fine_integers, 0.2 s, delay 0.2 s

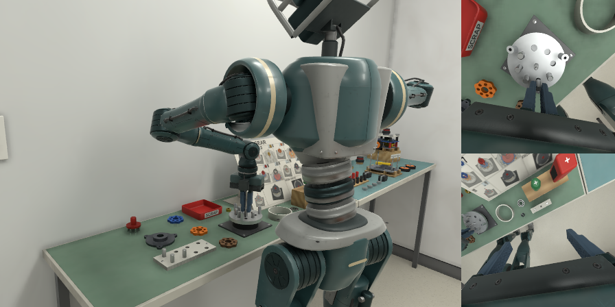R 337 -329 325, -1 0 -100, 1 -100 0, 110. L 336 31 83, 0 0 -100, -77 -64 0, 10. Base. Camera -599 629 503, 85 -48 -20, -49 -87 2
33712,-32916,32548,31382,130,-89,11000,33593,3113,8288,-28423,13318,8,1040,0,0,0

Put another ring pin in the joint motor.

33714,-32911,32549,31381,131,-89,11000,33619,3133,6544,-28393,13388,141,0,-4,-5,0
